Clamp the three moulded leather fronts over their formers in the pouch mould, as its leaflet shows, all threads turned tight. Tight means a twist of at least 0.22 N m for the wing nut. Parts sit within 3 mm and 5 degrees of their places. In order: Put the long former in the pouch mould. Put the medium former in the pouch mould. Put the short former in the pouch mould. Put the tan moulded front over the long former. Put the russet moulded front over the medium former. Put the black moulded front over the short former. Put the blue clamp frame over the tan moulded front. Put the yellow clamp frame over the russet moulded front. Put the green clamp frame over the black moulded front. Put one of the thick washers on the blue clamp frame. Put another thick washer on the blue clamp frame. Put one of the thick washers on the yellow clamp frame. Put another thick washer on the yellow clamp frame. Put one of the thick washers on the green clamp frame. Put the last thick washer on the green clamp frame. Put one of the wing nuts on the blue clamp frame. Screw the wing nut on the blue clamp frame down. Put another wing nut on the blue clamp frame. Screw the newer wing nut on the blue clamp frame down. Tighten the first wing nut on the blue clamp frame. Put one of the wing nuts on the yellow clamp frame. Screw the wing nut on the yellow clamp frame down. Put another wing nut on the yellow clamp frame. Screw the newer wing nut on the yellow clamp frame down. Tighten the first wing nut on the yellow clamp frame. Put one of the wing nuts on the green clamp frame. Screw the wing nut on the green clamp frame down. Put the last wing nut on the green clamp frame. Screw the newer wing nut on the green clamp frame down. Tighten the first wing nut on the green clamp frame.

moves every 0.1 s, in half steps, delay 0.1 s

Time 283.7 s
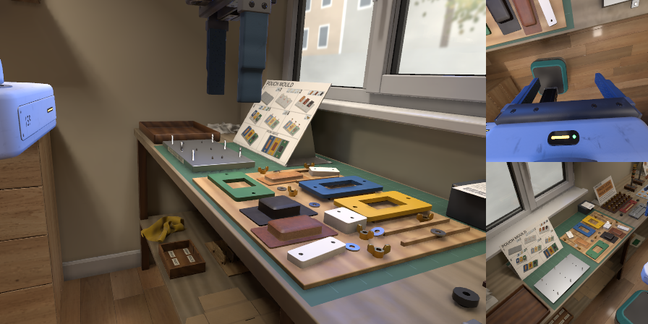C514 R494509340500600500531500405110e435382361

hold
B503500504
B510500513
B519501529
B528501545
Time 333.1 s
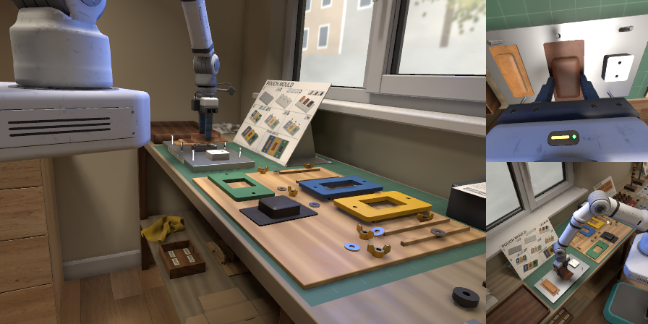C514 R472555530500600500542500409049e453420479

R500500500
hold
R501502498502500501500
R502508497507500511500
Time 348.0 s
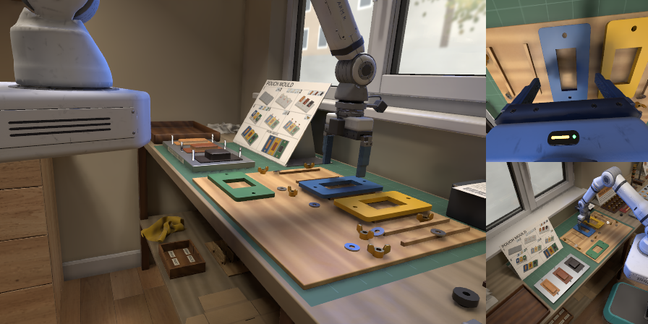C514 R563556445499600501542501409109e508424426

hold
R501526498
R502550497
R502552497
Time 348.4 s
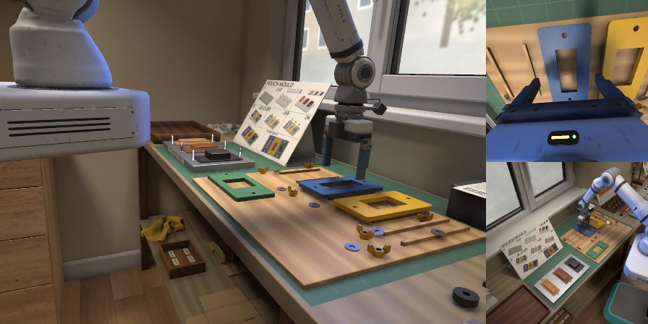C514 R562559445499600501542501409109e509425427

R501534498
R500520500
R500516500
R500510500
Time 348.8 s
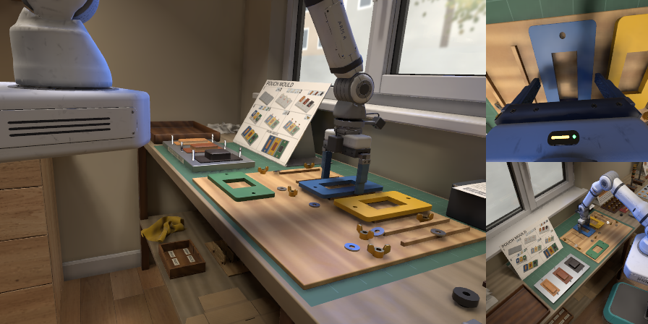C514 R563566445499600501542501409109e512431427

hold
hold
R500498500498500499460
R500498500498500499460
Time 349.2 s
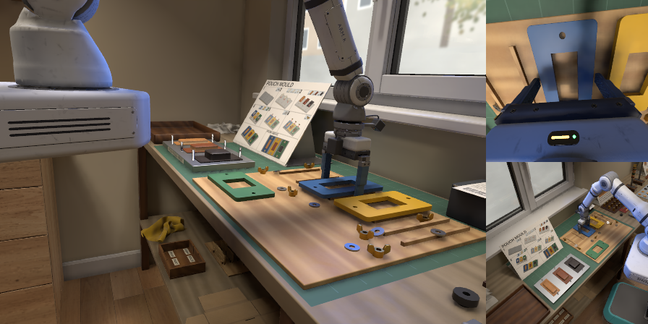C514 R563567445499600500542501409109e512432428

R500500500500500500460
R500500500500500500460
R500500500500500500490
R500500500500500500490
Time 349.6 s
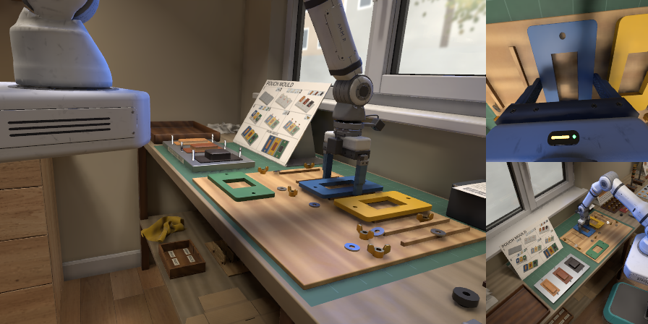C514 R563567445500600500542500409099e512432428

R500500500502500501490
hold
hold
hold
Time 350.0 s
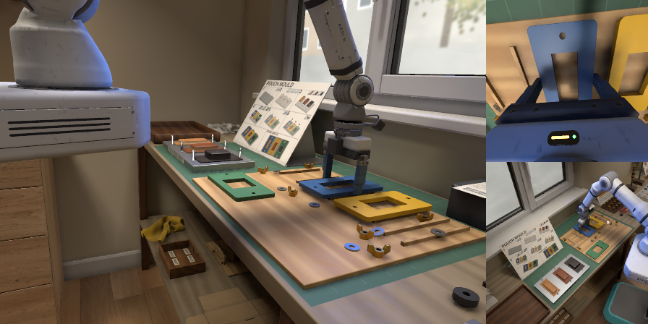C514 R563567445500600500542500409099e512432428

hold
R497468500
R492436507
R471426528
R445440548
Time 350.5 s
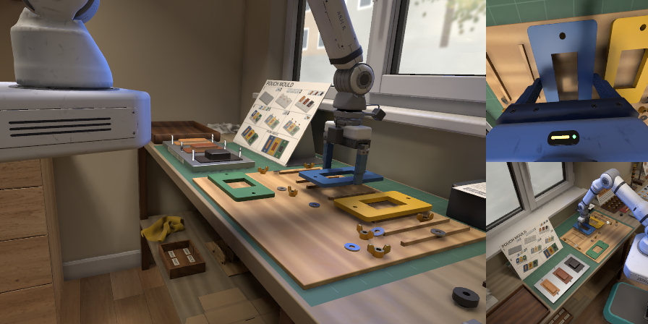C514 R562561445500600501542501409099e510427427

R429462566
R421482573500500500500
R417494575
R417498575
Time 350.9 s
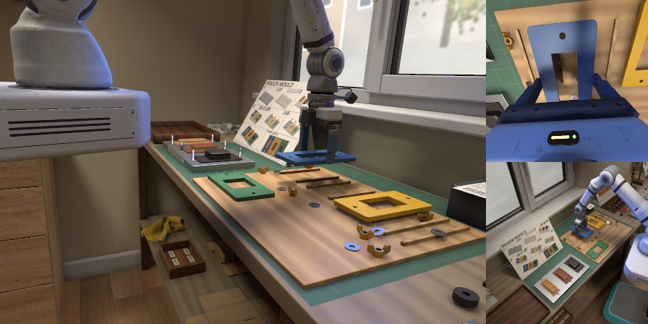C514 R547552460500600500542500409099e501417435

R417500575
R417500575
R418498576
R418498576
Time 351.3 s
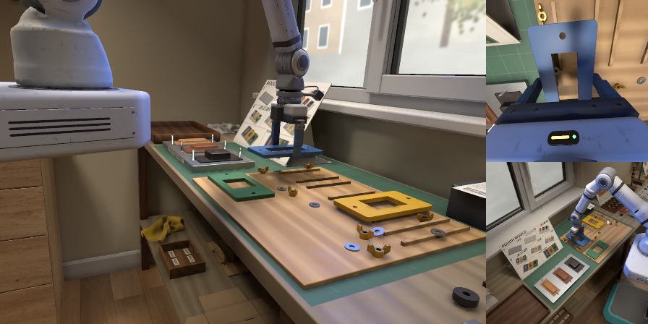C514 R529552476500600500542500409099e492414446

R420500577
R422500578
R420498580
R422498581
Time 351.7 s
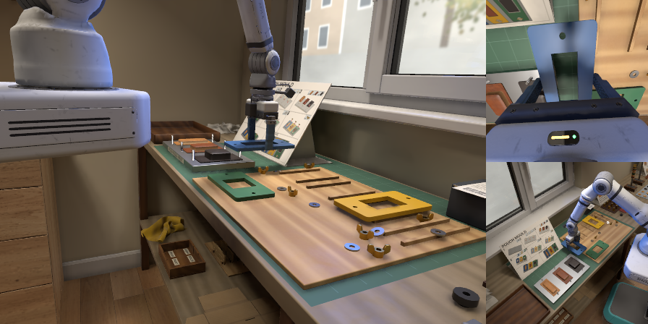C514 R513552492500600500542500409099e482413456

R425498581
R425500581
R425500584
R427498585
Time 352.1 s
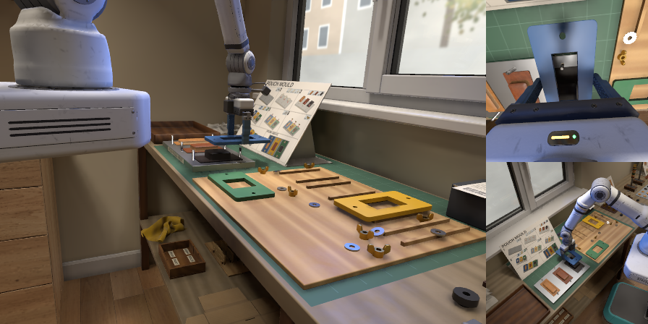C514 R499552507500600500542500409099e471415466

R430498587
R431498586
R431498586
R433500587
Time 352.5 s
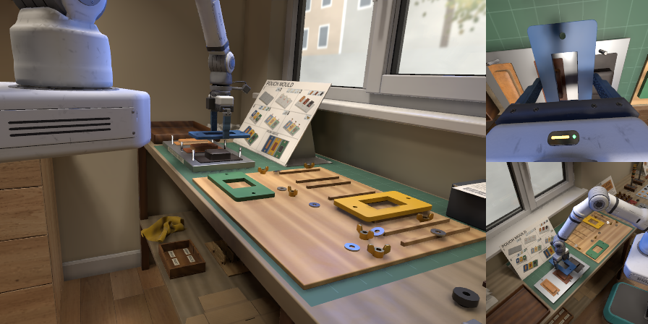C514 R482552528500600500542500409099e460419475

R431500589
R431500589
R433500587
R435504584
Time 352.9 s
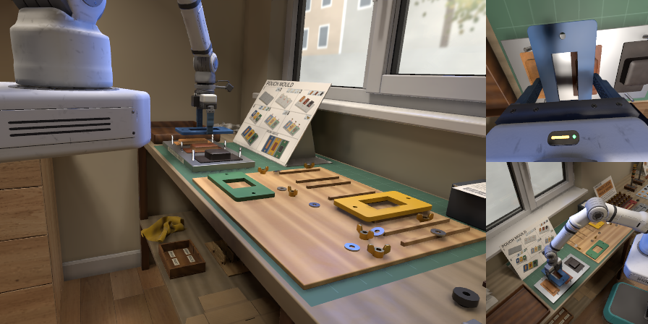C514 R468552546500600500542500409099e451426483

R447514568
R462522549
R482516524
hold
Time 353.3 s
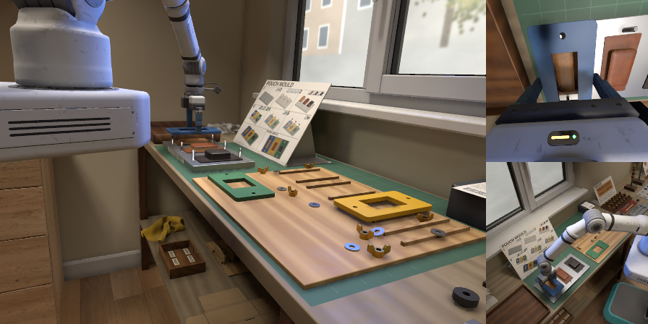C514 R459555559500600500542500409099e444436489

R500498500
hold
R500500500
R500504500
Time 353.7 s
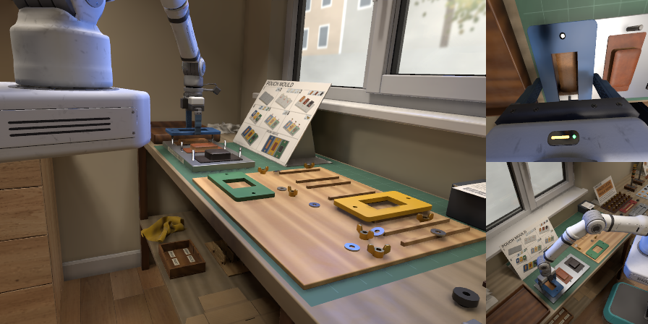C514 R458556560500600500542500409099e443437490

R500508500500498500500
R500512500
R500516500
R501518498
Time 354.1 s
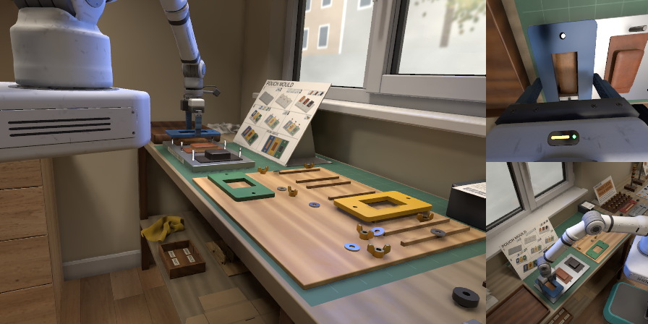C514 R458558560500600500543500410099e443439490

R500518500
R500518500
R500518500
R500520500
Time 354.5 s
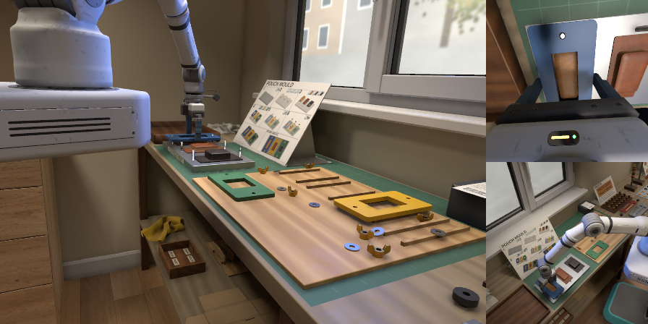C514 R458562560500600500543500409099e444442491

R500518500
R498510499
hold
hold
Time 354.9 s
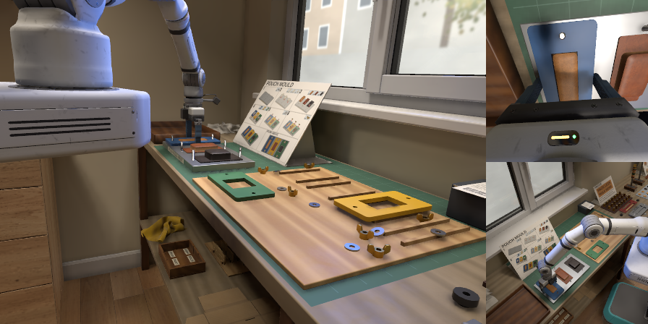C514 R458565560500600500542500409099e444444492

hold
R500500500500500500511
hold
hold
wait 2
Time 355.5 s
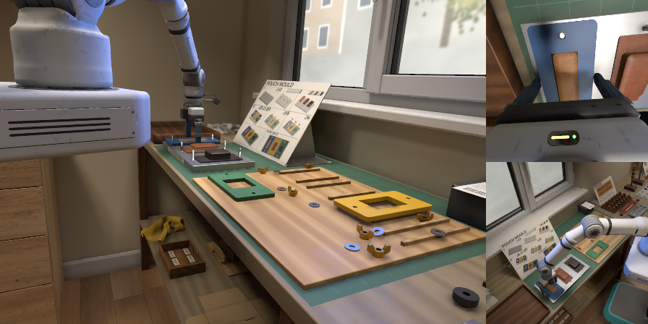C514 R458565560500600500543500409110e444444492

hold
R504466495
R510436487
R531430463
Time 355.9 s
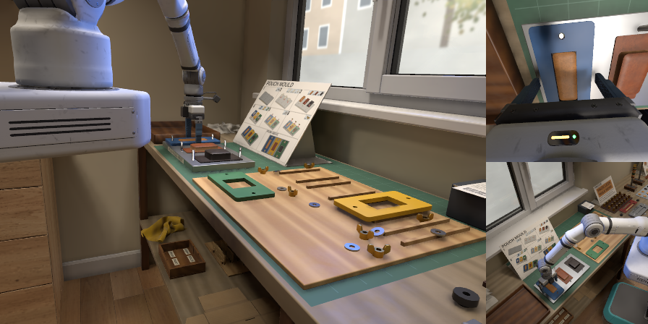C514 R459561559500600500543500410110e444443491

R553452435
R571474418
R573488412
R573498412
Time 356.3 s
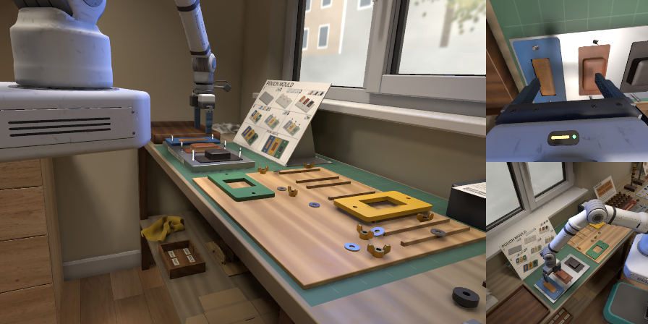C514 R470552545500600501543501409110e449428484

R573500412
R574500411
R574498411
R574500411
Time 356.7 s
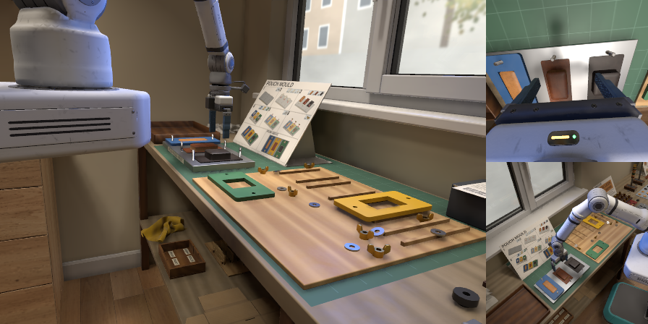C514 R485552527499600501543501409110e460420476

R573500412
R573500412498502499500
R574498411
R574500411
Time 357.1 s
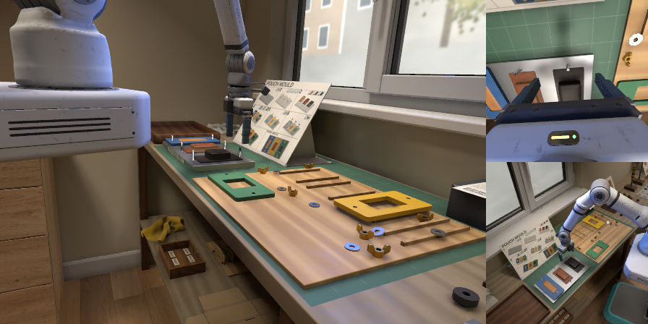C514 R501552508500600500542501409110e470416467

R574500411
R571500411
R573500412
R574500411
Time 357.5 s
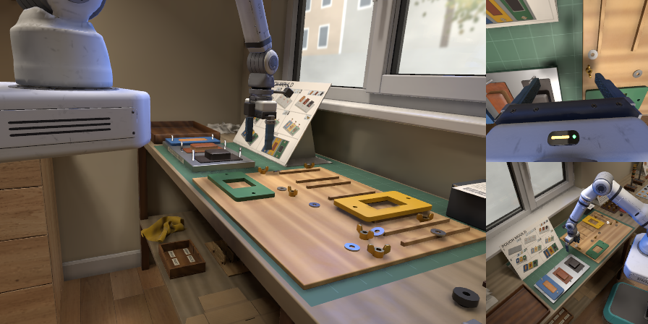C514 R516552489500600501542501409110e481413457

R574500411
R571498411
R571498411
R574500411
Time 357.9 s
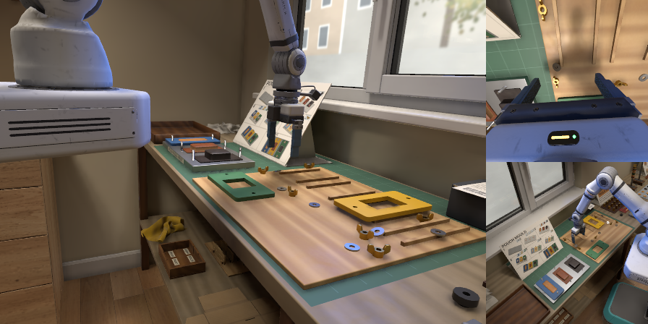C514 R531552471500600501542501409110e491413445

R574500411
R573500412
R573500412
R574500411
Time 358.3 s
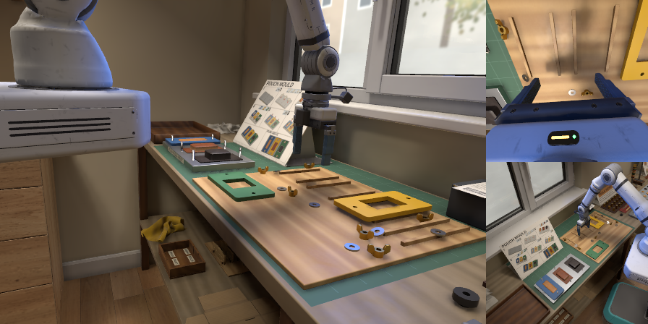C514 R545552454500600501542501409110e499414433

R574498411
R571498411
R573500412
R573504412
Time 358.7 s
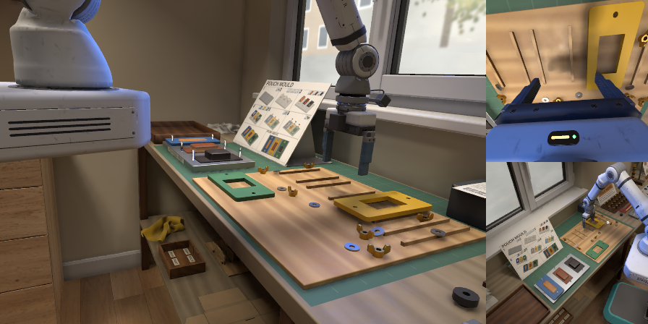C514 R562552433500600501542501409110e507418421

R569508414
R557516430
R541522451
R521518476
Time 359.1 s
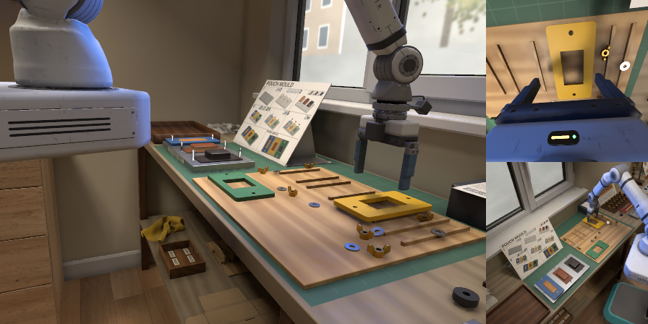C514 R575555417499600501542501409110e513425410

hold
hold
hold
R500500500
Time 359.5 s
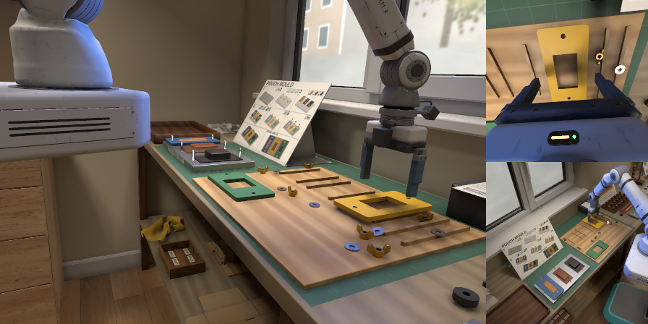C514 R576556415500600500542500409110e515428408

R500504500
R499526502
R499546502
R499548502
R500532500
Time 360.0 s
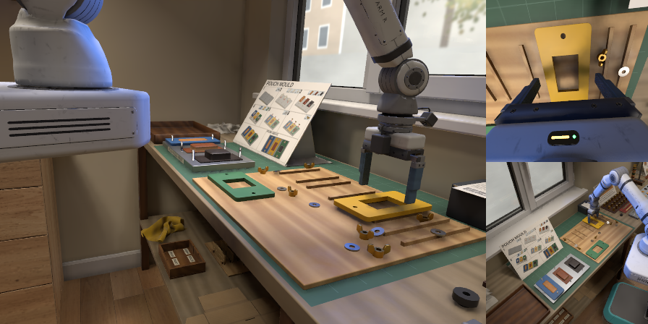C514 R576561415500600500542500409110e516431409

R498522499
R498516499
R500510500
hold
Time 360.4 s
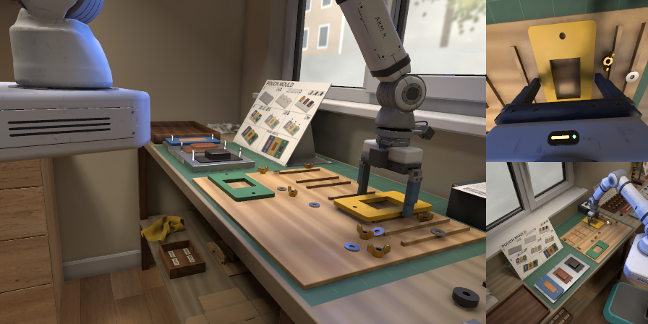C514 R576567415500600500542500409110e518436409

hold
R500498500500500500460
R500500500500500500460
R500500500500500500460
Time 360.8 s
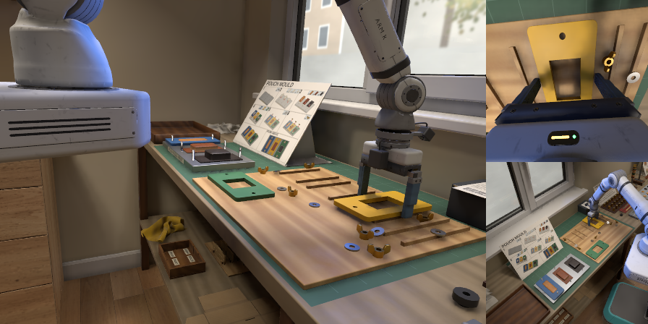C514 R576567415500600500542500409104e518436409

R498500499500500500460
R498500499500500500490
R500500500500500500490
R500500500500500500490
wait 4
R499466502
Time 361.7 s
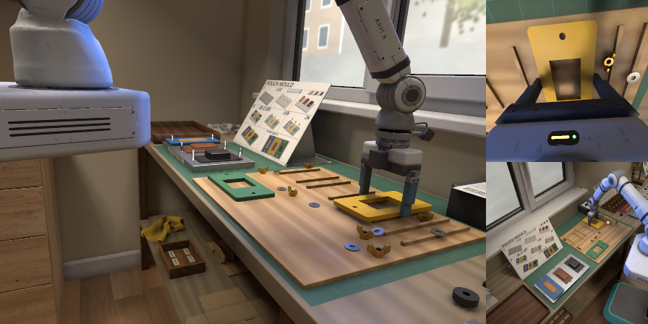C514 R576567415500600500542500409099e518436409

R492436507
R472426529
R448440554
R435462574
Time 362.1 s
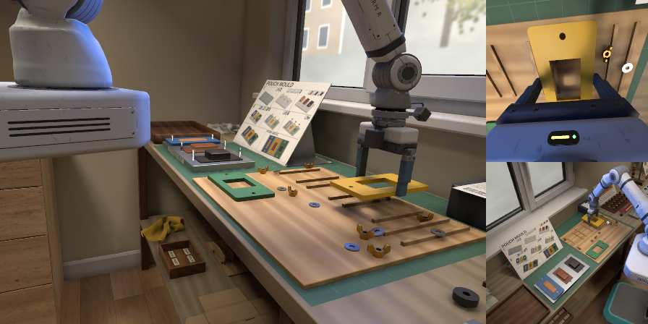C514 R572556419500600500542500409099e514427410

R428480581
R425494581
R424498582
R424500582
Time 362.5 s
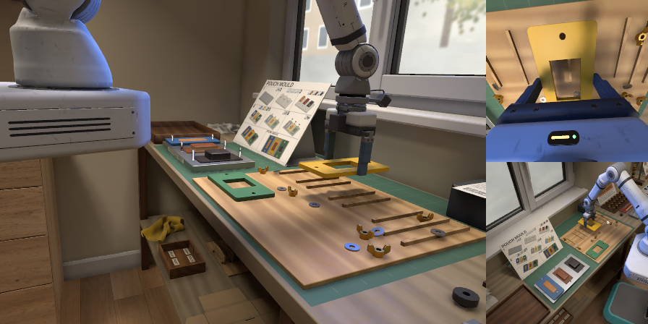C514 R560552434500600500542500409099e507418420

R424498582
R424500582
R424498582
R425500581
